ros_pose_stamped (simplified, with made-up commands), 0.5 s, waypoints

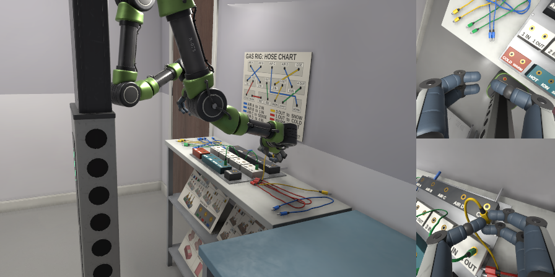R 593 -50 931, 49 49 -72, 52 -83 -22, 0, tips 0 -8 130, 12 12 131, -12 0 127. L 356 339 1062, 0 30 -95, 46 -85 -27, 16, tips 0 17 129, 12 -16 131, -12 -16 131. Base. Camera -215 -1118 1334, 41 88 -24, 91 -42 3
right_pose: {position: {x: 0.5929, y: -0.0496, z: 0.9306}, orientation: {x: -0.901, y: -0.217, z: -0.320, w: 0.197}}
right_gripper: {position: 0.0000}
right_thumb: {thumb_x: 0.0000, thumb_y: -0.0080, thumb_z: 0.1296}
right_index: {index_x: 0.0115, index_y: 0.0122, index_z: 0.1314}
right_middle: {middle_x: -0.0115, middle_y: -0.0001, middle_z: 0.1274}
left_pose: {position: {x: 0.3565, y: 0.3390, z: 1.0620}, orientation: {x: -0.960, y: -0.235, z: -0.038, w: 0.148}}
left_gripper: {position: 0.0156}
left_thumb: {thumb_x: 0.0000, thumb_y: 0.0168, thumb_z: 0.1294}
left_index: {index_x: 0.0115, index_y: -0.0159, index_z: 0.1307}
left_middle: {middle_x: -0.0115, middle_y: -0.0159, middle_z: 0.1307}
base: {forward: 0.0000, left: 0.0000, turn_left: 0.000}

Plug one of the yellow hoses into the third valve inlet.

right_pose: {position: {x: 0.6198, y: -0.0259, z: 0.9184}, orientation: {x: -0.874, y: -0.211, z: -0.373, w: 0.230}}
right_thumb: {thumb_x: 0.0000, thumb_y: -0.0009, thumb_z: 0.1265}
right_index: {index_x: 0.0115, index_y: -0.0018, index_z: 0.1224}
right_middle: {middle_x: -0.0115, middle_y: -0.0018, middle_z: 0.1268}
left_gripper: {position: 0.0160}
left_thumb: {thumb_x: 0.0000, thumb_y: 0.0170, thumb_z: 0.1295}
left_index: {index_x: 0.0115, index_y: -0.0161, index_z: 0.1305}
left_middle: {middle_x: -0.0115, middle_y: -0.0161, middle_z: 0.1305}
